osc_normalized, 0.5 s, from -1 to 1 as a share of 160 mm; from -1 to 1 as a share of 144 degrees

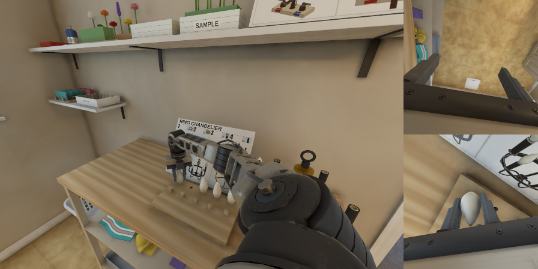R 462 -572 892, 1 0 -100, -71 -71 -1, 34. L 398 66 1327, 0 0 -100, 0 100 0, 110. Base. Head -62 24. Camera 83 -82 1386, 43 -81 -41, -88 -47 0

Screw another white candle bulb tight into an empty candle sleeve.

[-0.046, -0.014, 0.350, 0.000, 0.000, 0.012, 0.46, 0.000, 0.000, 0.000, 0.000, 0.000, 0.000, -1.00, 0.000, 0.000, 0.000, 0.000, 0.000]
